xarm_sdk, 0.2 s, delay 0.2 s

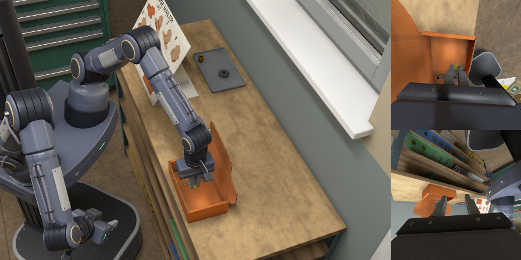R 410 -230 997, -2 71 -71, -100 0 2, 44. L 547 49 923, 0 -1 -100, -69 -73 0, 9. Base. Camera 942 -772 2210, -29 60 -75, 88 47 3
right.set_servo_cartesian([409.7, -230.2, 997.4, 178.0, 45.0, -91.2])
right.set_gripper_position(339)
left.set_servo_cartesian([547.5, 48.8, 922.6, 179.9, -0.5, -43.3])
left.set_gripper_position(69)
base.move(0.0, 0.0, 0.0)

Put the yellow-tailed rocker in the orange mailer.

right.set_servo_cartesian([409.5, -230.3, 997.5, 178.0, 45.0, -91.2])
left.set_servo_cartesian([547.4, 49.7, 902.6, 179.9, -0.4, -43.4])
left.set_gripper_position(3)
